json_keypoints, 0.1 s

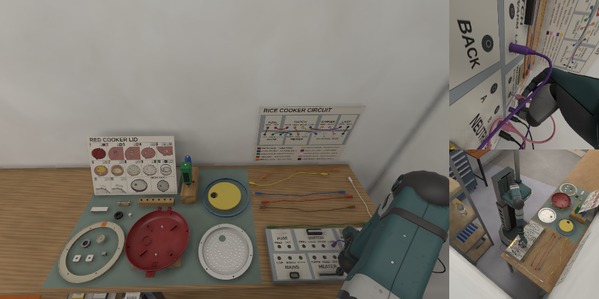R 457 -327 56, 16 -81 -56, 98 19 0, 0, tips 19 35 107, 18 56 109, 6 45 63. Base. Camera 24 182 883, 74 8 -66, 10 -99 0
{"arm": {"points": [438.5, -229.7, 123.2, 447.6, -329.0, 55.7, 467.3, -325.2, 55.6], "thumb": [18.7, 35.3, 106.9], "index": [18.5, 55.6, 108.8], "middle": [6.4, 44.9, 62.9]}, "base": [0.0, 0.0, 0.000]}

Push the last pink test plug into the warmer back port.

{"arm": {"points": [436.5, -228.0, 122.1, 445.4, -327.2, 54.6, 465.1, -323.4, 54.5], "thumb": [20.8, 57.0, 92.7], "index": [23.5, 35.9, 94.0], "middle": [6.4, 44.4, 63.7]}, "base": [-0.1, 0.0, 0.000]}
